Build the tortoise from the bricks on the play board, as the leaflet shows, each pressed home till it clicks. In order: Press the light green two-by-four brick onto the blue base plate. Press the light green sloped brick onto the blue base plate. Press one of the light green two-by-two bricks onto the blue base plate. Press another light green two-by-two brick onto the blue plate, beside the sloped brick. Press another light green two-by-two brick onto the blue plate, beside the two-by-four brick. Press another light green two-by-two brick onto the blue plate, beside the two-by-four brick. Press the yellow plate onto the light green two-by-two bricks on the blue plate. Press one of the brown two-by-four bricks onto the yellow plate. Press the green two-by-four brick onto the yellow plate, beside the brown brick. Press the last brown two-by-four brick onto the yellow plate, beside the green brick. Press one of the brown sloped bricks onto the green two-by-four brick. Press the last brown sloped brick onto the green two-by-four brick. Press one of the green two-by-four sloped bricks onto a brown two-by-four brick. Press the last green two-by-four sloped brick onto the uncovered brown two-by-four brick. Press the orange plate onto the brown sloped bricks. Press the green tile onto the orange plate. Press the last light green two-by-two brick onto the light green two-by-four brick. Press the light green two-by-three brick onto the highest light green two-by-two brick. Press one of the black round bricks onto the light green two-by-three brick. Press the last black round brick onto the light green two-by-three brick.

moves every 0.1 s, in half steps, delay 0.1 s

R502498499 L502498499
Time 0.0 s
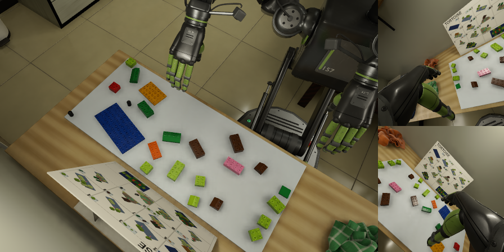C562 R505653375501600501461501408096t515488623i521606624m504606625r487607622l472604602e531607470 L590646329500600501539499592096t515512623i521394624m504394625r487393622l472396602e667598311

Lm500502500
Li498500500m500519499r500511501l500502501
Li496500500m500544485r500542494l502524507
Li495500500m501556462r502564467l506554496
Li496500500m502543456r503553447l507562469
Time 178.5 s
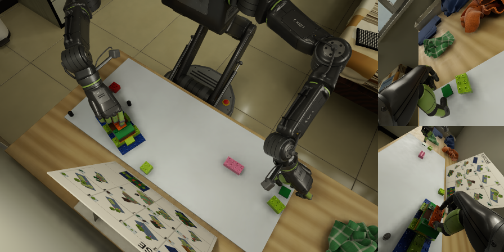C562 R445692358500600500562500422020t515525624i515574625m506544564r490543558l479542552e415648449 L585710304501600500415500552029t516484607i516423607m506457574r490459566l479461559e602639381

R500506504
R500508504
R499506503
hold
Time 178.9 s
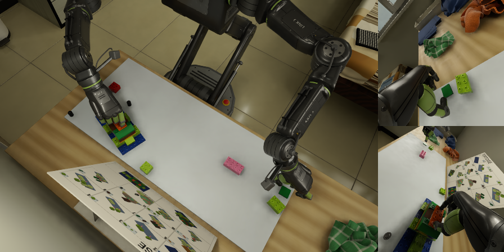C562 R445693358500600500563500422020t515525624i515574625m506544564r490543558l479542552e415649449 L585710304501600500415500552029t516484607i516423607m506457574r490459566l479461559e602639381

Rt500508498i501492499
Rt501510498i502491499r500500499
Rt501511497i502489498m500501499l500500499
Rt501513497i502488498
Rt501514496i502486497r500501499
Rt501515496
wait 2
R500506504
R500510504
R500514504503500501500
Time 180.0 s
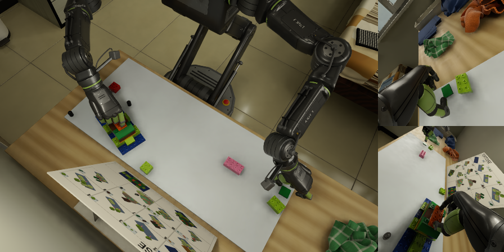C562 R445694358500600499563500422020t515525624i515574625m506545563r490543556l478542551e415649449 L585710304501600500415500552029t516484607i516423607m506457574r490459566l479461559e602639381

R500518504
R498522505
R498526505503498501500
R496530506
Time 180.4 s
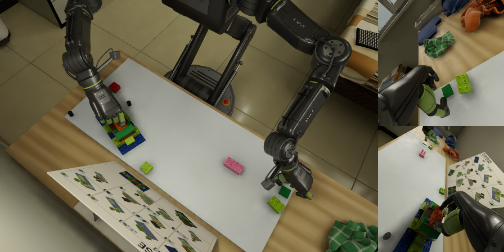C562 R445694358500600500562500422020t515524624i515574625m506545563r490543556l478542551e415649449 L585710304500600500415500552029t516484607i516423607m506457574r490459566l479461559e602639380

R496534506
R496534506505500502500
R496540506
R496544506
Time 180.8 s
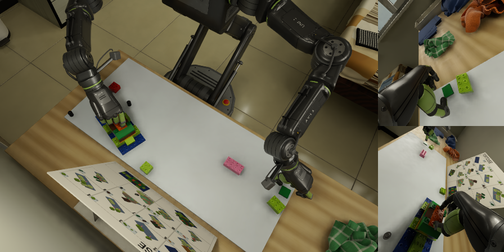C562 R445694358499600500563500422020t515525624i515575625m506545563r490543556l478542551e415650448 L585710304500600500415500552029t516484607i516423607m506457574r490459566l479461559e602639380

R494544507
R495544509
hold
R496544506
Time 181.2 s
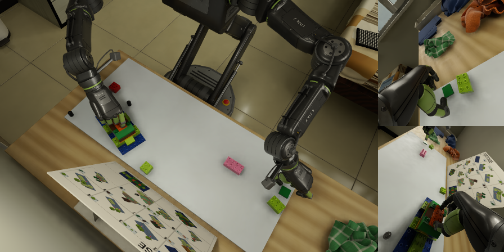C562 R445695358499600500563500422020t515525624i515575625m506545563r490543556l478542551e416650448 L585710305500600500415500552029t516484607i516423607m506457574r490459566l479461559e602639380

hold
hold
L497520497
L497538497500498500500
